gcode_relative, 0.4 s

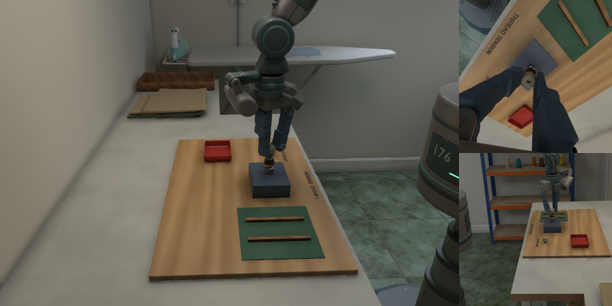R 583 -114 111, 1 0 -100, 97 24 1, 23. Camera 874 569 472, -26 -86 -45, -96 29 -1

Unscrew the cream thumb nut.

G91 G1 X-6.1 Y7.0 Z0.2 A-0.6 B0.4 C46.9 S0.0
